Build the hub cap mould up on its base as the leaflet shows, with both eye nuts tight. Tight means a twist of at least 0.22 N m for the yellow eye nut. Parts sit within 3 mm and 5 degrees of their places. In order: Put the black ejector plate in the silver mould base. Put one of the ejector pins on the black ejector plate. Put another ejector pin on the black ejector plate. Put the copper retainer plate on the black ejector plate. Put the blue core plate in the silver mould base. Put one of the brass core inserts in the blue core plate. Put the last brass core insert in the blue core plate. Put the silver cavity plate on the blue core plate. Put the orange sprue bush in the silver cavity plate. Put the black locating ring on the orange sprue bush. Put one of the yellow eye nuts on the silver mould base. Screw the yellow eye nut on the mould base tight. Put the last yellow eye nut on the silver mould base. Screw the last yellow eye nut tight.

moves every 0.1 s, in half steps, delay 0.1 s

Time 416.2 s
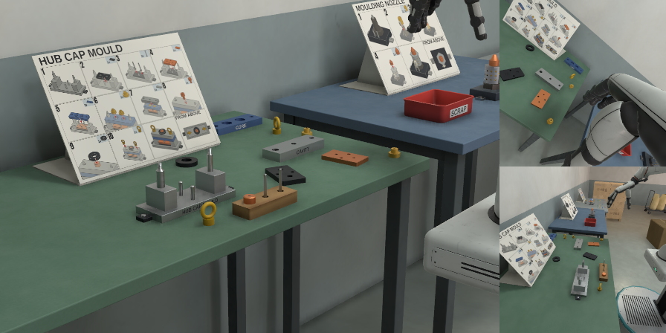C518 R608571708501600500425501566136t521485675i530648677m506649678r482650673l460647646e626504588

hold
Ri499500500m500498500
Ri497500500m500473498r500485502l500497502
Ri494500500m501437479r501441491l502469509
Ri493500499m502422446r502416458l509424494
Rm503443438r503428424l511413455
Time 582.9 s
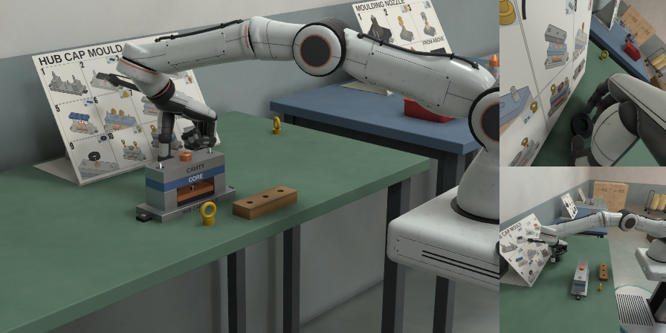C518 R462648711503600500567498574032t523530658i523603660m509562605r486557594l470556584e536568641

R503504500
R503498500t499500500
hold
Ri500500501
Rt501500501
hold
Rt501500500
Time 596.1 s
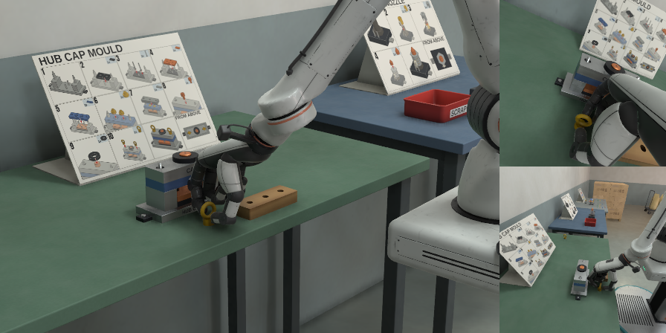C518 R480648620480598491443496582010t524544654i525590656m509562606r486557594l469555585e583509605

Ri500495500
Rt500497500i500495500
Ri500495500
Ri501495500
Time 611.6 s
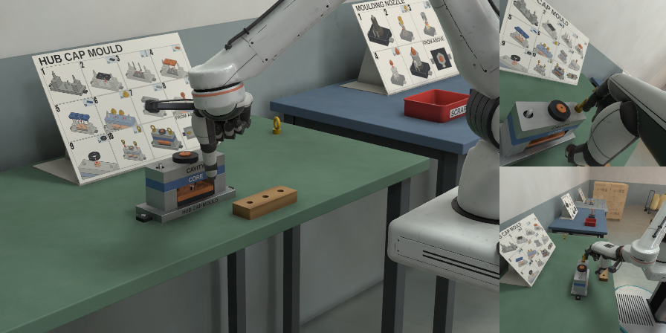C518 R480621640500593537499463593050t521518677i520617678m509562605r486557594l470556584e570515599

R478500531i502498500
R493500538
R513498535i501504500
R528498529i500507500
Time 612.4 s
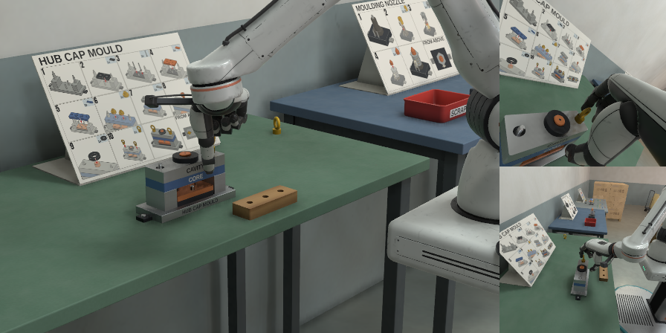C518 R480621649500593537498463593049t521518677i522616678m509562605r486557594l470556584e571515602

Ri499499500
Ri499498500
Ri499497500
R502498497i499496500
R502496494502500501500i499495500
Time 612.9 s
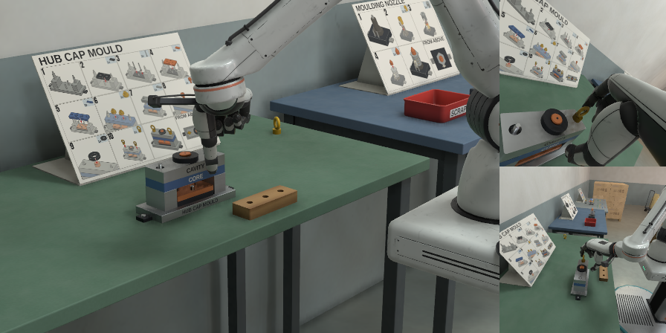C518 R480621649500593537498463593051t521518677i521619678m509562605r486557594l470556584e571514602

R505496491
R509496492i500493500
R510498490
R510498487i500492499
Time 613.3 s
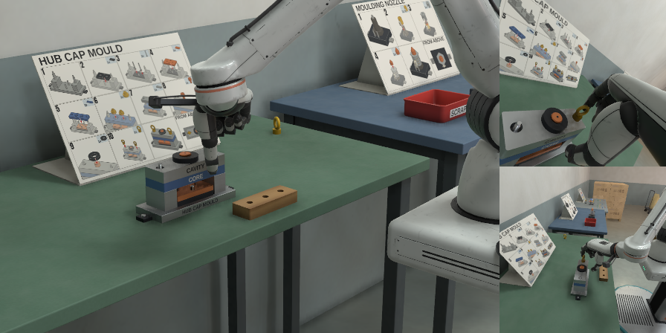C518 R481621648500593538498462593051t521518677i521619678m509562605r486557594l470556584e572514602

R508498486i500492499
R508498486i500491499
R507496485i500489500
R505496484i500487500
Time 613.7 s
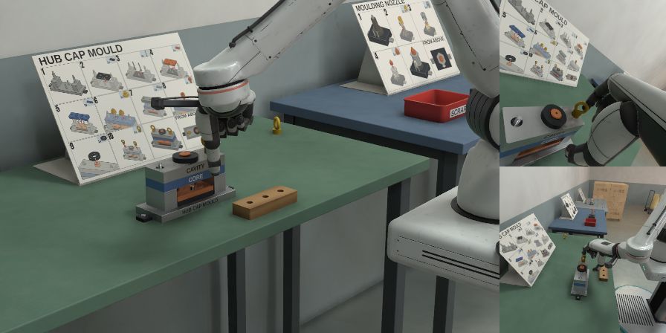C518 R482621646500593537498463593051t521518677i521620678m509562605r486557594l470556584e572514601

R505496481i500486500
R500496480i501483499
R499496479502500501500i501481499
R496496479i502478499
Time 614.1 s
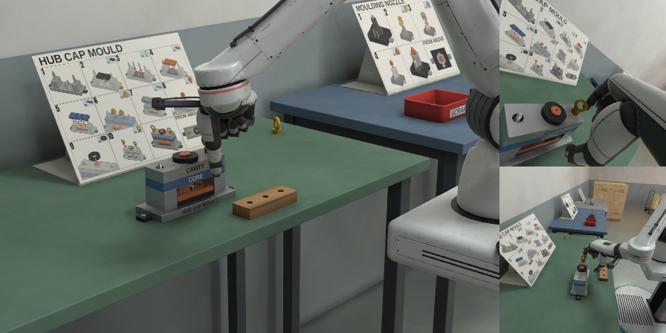C518 R482621645500593537498463593053t521518677i520624678m509562605r486557594l470556584e572514601

R494494478i502475499
R490494477i503472499
R488494476i504469499
R488494476i505466499
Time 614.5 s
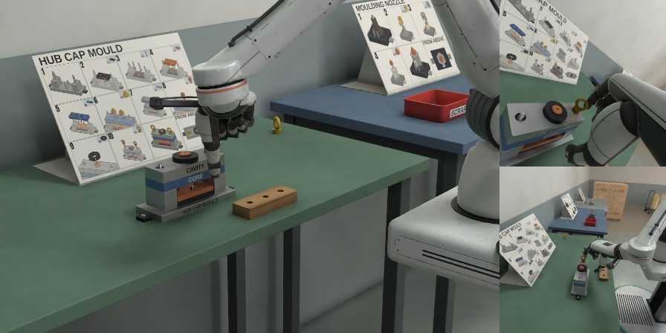C518 R482621643500593536500464593055t521518677i519627677m509562605r486557594l470556584e572514601

R501498498500500500500i505463498
Ri506460497
Ri505463496
Ri504465496
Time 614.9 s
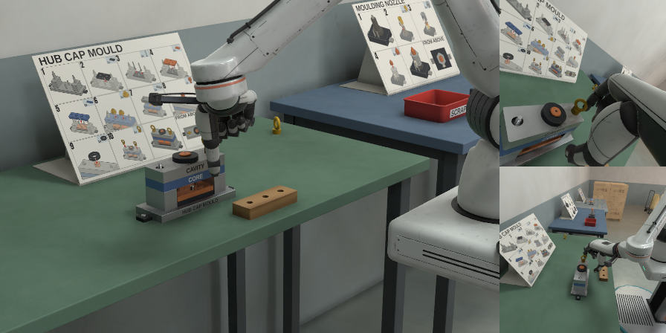C518 R482621645500594534502466594051t521518677i520620678m509562605r486557594l470556584e572514601

Ri504464496
Ri504463495
Ri505463495
R499500489506492499500i505463495
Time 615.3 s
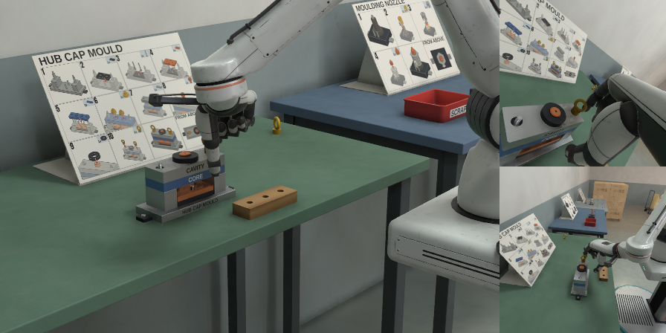C518 R482621645500594535502465594050t521518677i521618678m509562605r486557594l470556584e572514601

R499498494507488498500i505463495
R501494496i504464494
R498490496503494500500
R496474492
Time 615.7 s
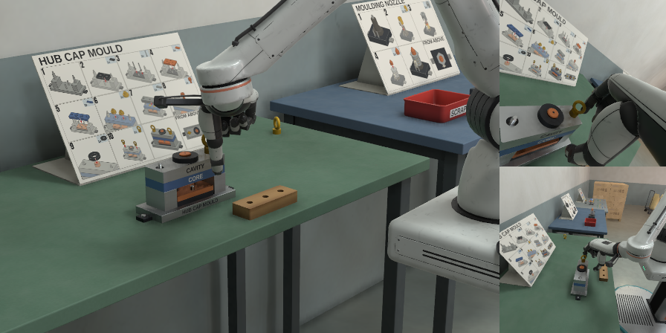C518 R483620647500593537498463593046t521518677i522610678m509562605r486557594l470556584e573513601

R497456488i503473494
R495452486i503476495
R494462485i503479496
R496482492i500503501
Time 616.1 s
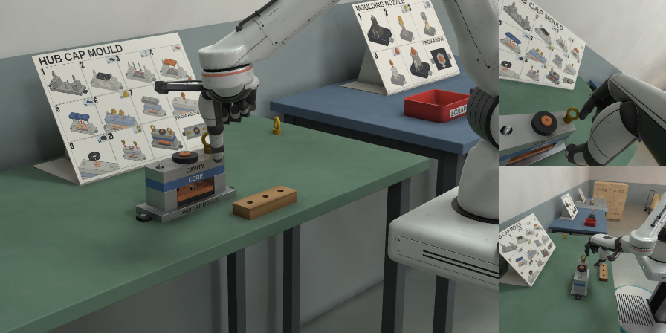C518 R483613646499593538497462593035t521518677i525587674m509562605r486557594l470556584e577512602

Ri497524504
R502498504i497527504
Ri498519502
hold
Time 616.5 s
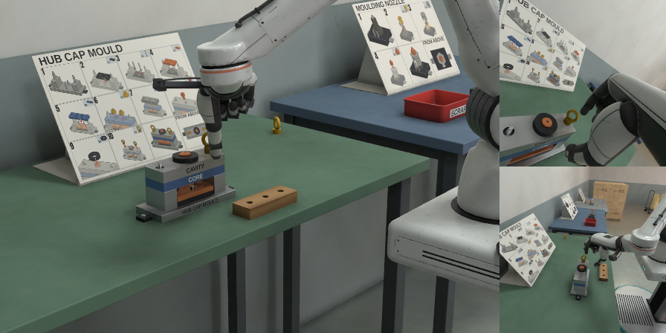C518 R482612646499592538496462592046t521518677i522610678m509562605r486557594l470556584e577511602

hold
hold
R503498502i500501500
hold
hold
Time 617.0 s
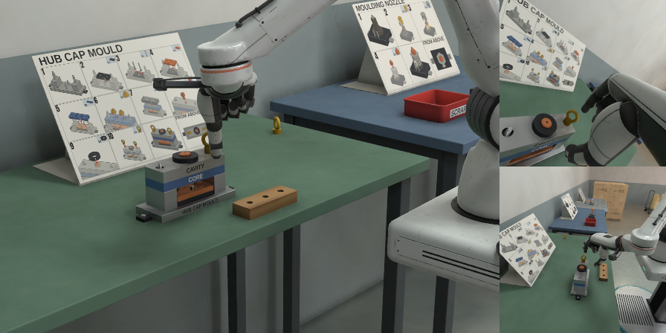C518 R483612646499592538496462592049t521518677i522614678m509562605r486557594l470556584e577511602

hold
R503486500500502500500t501504496i500495493
R505474506499504502500t501509488i501489483
R511468529498508503500t502512480i502488479
R518470555496512502500t500506487i502490486
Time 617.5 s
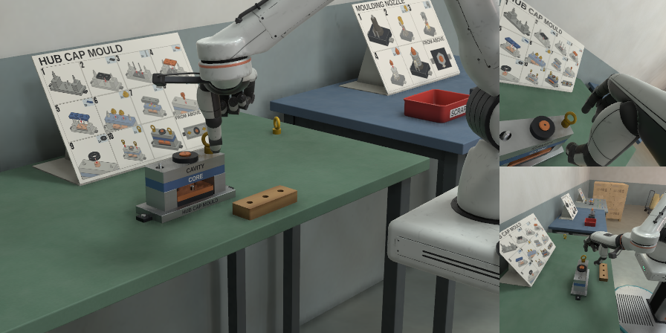C518 R483609646499592538498462592040t522523672i522607671m509562605r486557594l470556584e579511602

R525484582495516504500t500503491i501490494
R528498598495518504500t501506495i501490499
R530510602495520504500t502512496i501495500
R533514601495522506500i500497500
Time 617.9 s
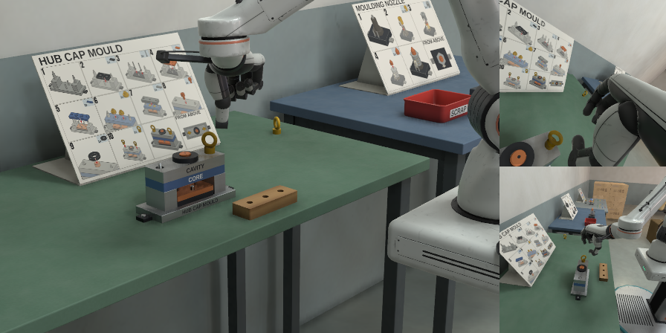C518 R487606663501594534509466594025t523531657i524594656m509562605r486557594l470556584e581510607

R533516601495524506500t501507500
R533516601494526508500t499496499i500496499r500500499
R531518603495526509500t500497500i500499500r500500499
R533520601497526508500
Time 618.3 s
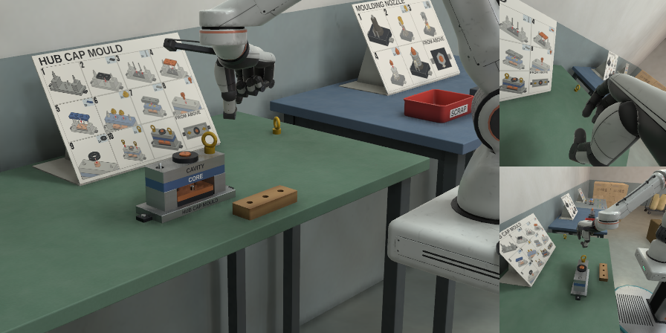C518 R493610685503596528528472592014t524541655i524591657m509562605r486557594l470556584e578511614

R533520601497528508500t500504499i500498499m500500499r500500499l500500499
R533520601497528510500t500504500i500499500m500500501r500500501l500500501
R533522601497528510500i500498499m499500500r499500500l501500500
R533522601498528509500t501504499i501497499m500500497r500500498l500500498
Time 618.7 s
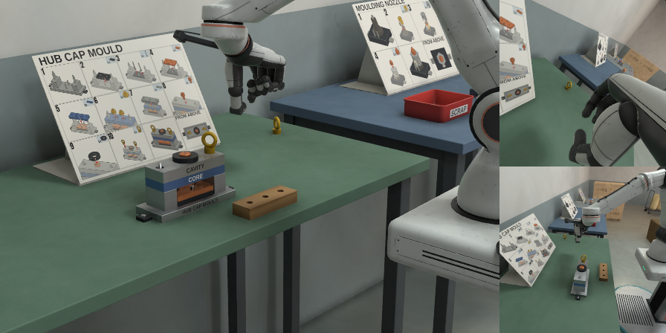C518 R499614707502597523548479585013t524541654i525589656m509562605r486557593l470556584e573515624

R533524601498526509500t500501500i500501500m500501500r499500500l501500500
R533524601500526510500r500500501l500500501
R533522601500526510500t500499501
R532524599500524510500m500500501
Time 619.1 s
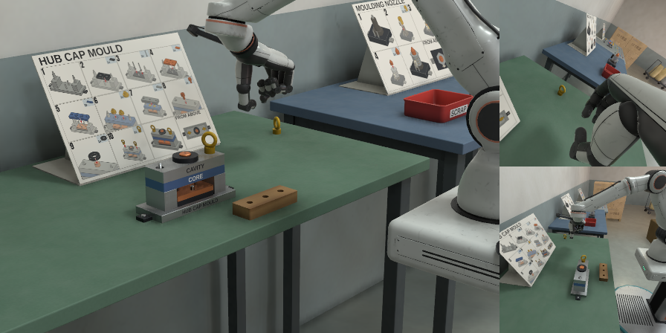C518 R506620730500598520566485574011t524543654i525590656m509562604r485557593l470556584e568522636

R532524599500524510500
R532524599501522511500
R531526597503520510500
R530526592502518507500
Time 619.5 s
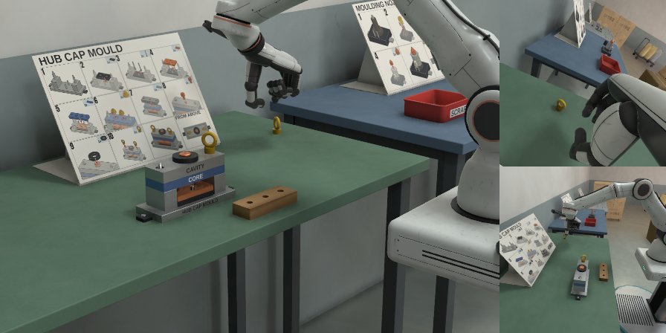C518 R512625752496598519579492561012t524543655i525591656m509562605r486557594l470556585e565532650

R526524578504514505500
R521522562502510504500
R512518537502506504500
R507516518503504502500
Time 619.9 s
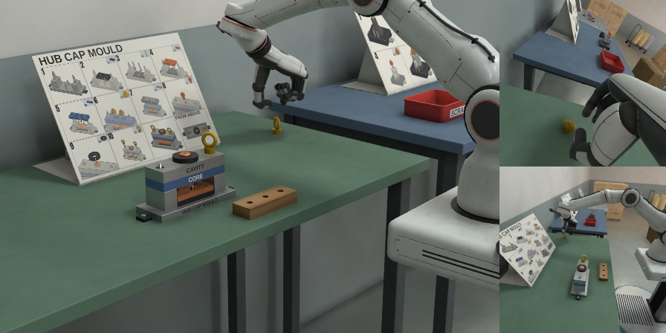C518 R517631769494598519586495551012t524543655i525591656m509562605r486557594l470556585e563545662

R502506504
hold
hold
hold
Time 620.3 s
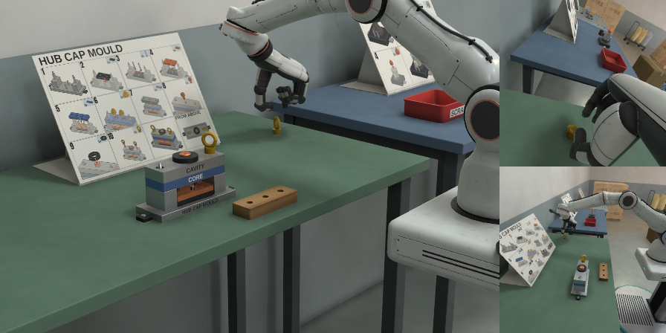C518 R518633772494598520587495549012t524543655i525591656m509562605r486557594l470556585e563547663

hold
hold
R501498496
hold
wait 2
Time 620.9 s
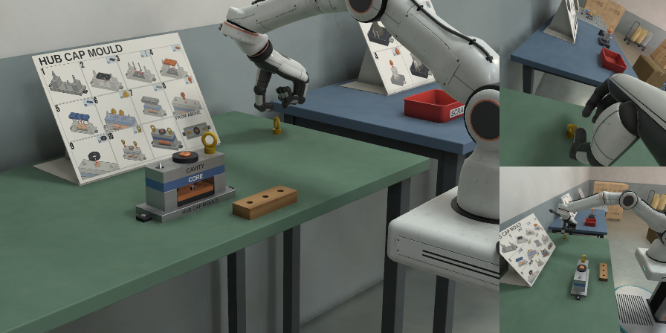C518 R518633772494598521587495549012t524543655i525591656m509562605r486557594l470556585e563547663

R502508501
R500520503
R502536504499500502500
R502546504
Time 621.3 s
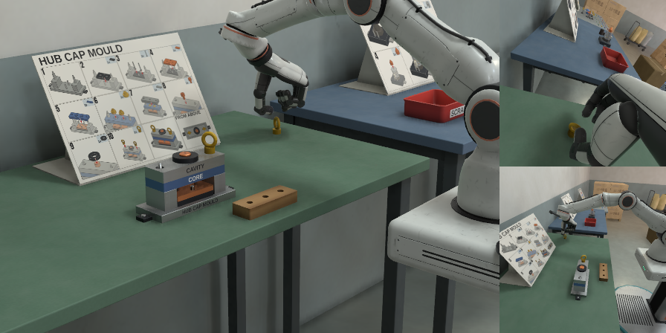C518 R517637772493598520587495550012t524543655i525591656m509562605r486557594l470556585e562548664

R502546501500500500500
R501540498
R501524498
R501514498
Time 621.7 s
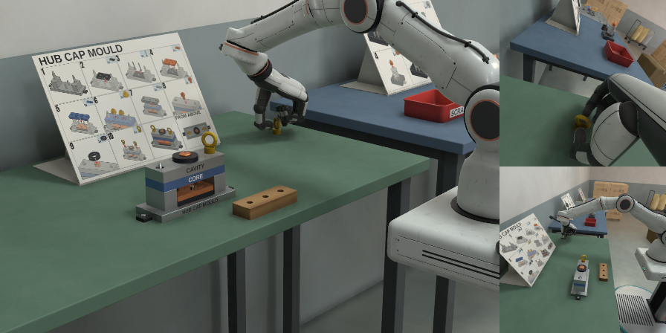C518 R518646772493598520587496550012t524543655i525591656m509562605r486557594l470556585e561552666

R501506498
hold
hold
hold
hold
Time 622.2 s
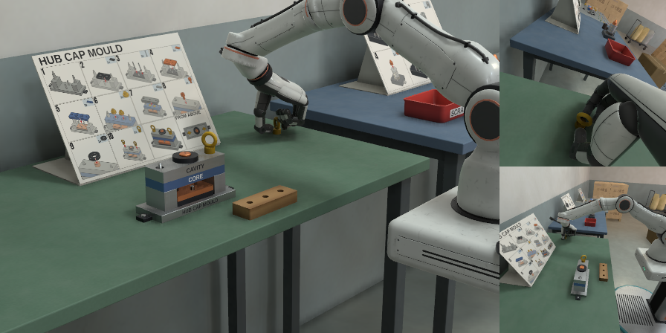C518 R518648772493598520587496550012t524543655i525591656m509562605r486557594l470556585e561553666

Rt500503500i500498500
Rt500505500i500495500
Rt500505500
Ri501495500
Rt500502500i501495500
Rt500502500i501495500
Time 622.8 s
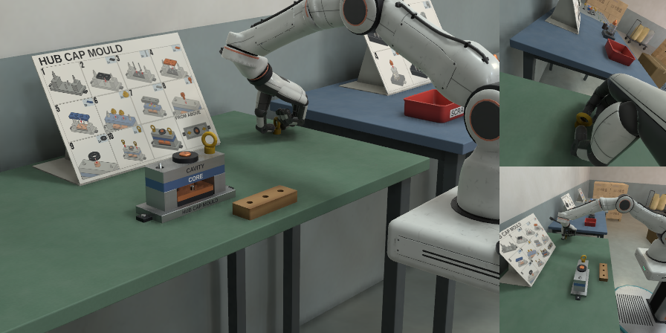C518 R518648772493598520587496550005t524548655i525586656m509562605r486557594l470556585e561553666

Rt500498500i499500500
Rt500500499i500498499m500500499r500500498l501500499
Rt500502498i500498498m500500496r500500496l501500496
R501494498t501504498i501496498m500499495r500500496
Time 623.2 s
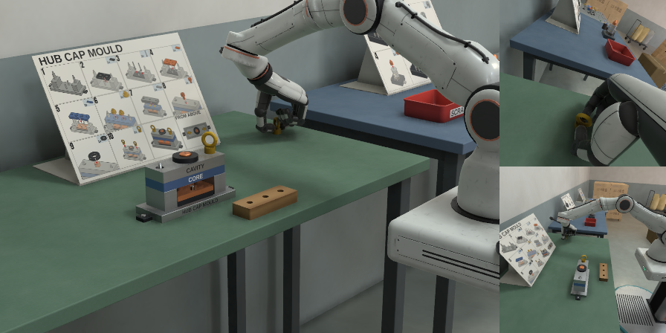C518 R518648773493598520587496550005t524547655i525584657m509562605r486557594l470556585e561553666

R501490498t500504499m500500495r500500496l501500496
R503484500m500500495r500500496l501501496
R503480500t500503499i500497499m500500496r500500496
R501476498m500500496r500501496l500501497
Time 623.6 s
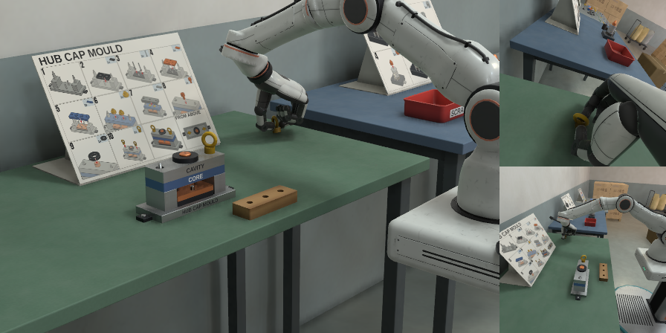C518 R518646772493598520587496550004t524548655i526583656m509562599r486557589l470556580e561552666

R501472498t501502499m500501497l500501498
R501470498t500501500i500498500r500502498
R501472498t500502500i500498500m500501499r500502498l500501499
R501484498t500503501i500497501m500499511r500499509l501498508
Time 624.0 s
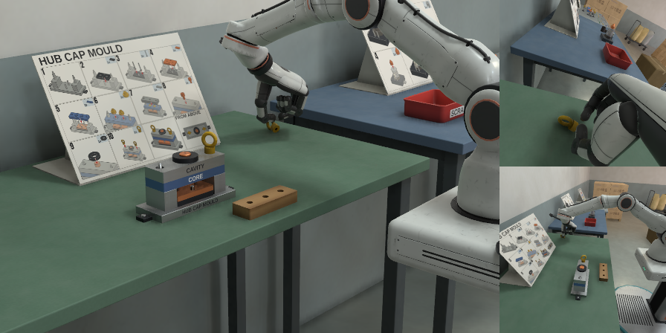C518 R518641772493598520587496550000t525550654i526581655m509563594r486558585l470558577e562550665

Rt500504501i500497501
Rt500504501i500496501
R501498498t500504500i501496500l500500502
R501492498t500494500i499508500
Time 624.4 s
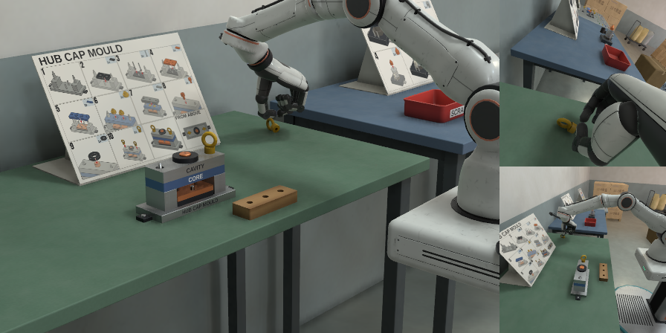C518 R518639772493598520587496550000t525554655i526578657m509561605r486557593l470555584e562549664

R501488498t499487500i498514499
R501480498i498514500
R501472498t500493500i499507500
R501472498
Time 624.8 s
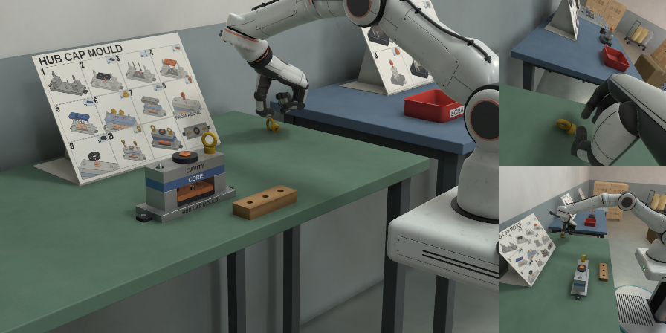C518 R518637772493598520587496550009t524545655i525589656m509562605r486557594l470555585e562549664

R501480498
R501488498
hold
hold
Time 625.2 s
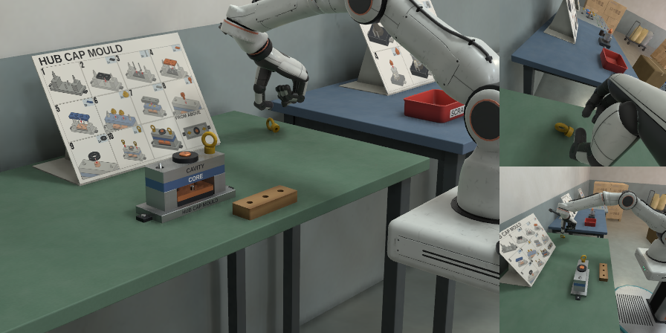C518 R518632772493598520587496550012t524543655i525590656m509562605r486557594l470555585e563547664

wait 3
R501498498
hold
hold
R501500498
R501504498
R503504500
R503504500
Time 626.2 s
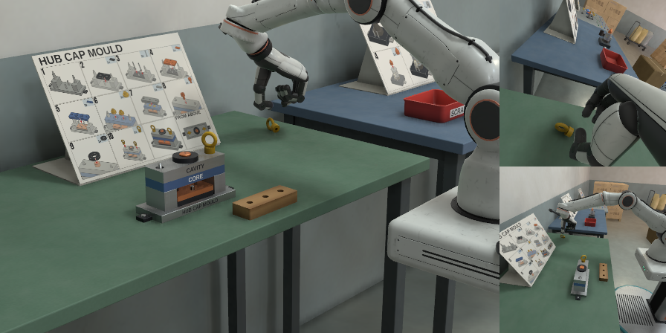C518 R517633772493598520587496550012t524543655i525590656m509562605r486557594l470555585e563548664

hold
hold
hold
R500502503500496500500
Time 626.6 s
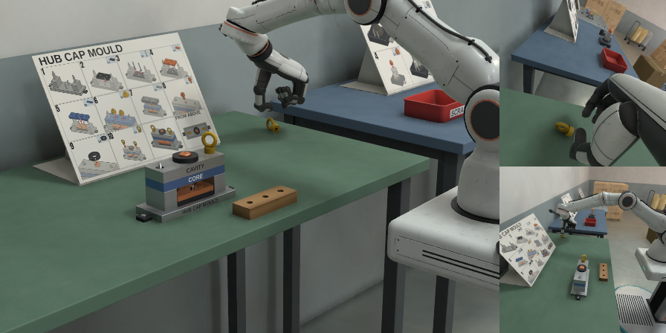C518 R518634773493598520587496550012t524543655i525590656m509562605r486557594l470555585e563548664

R499510504500490500500
R498530509500484500500
R497544510502484501500
R499552507502488501500
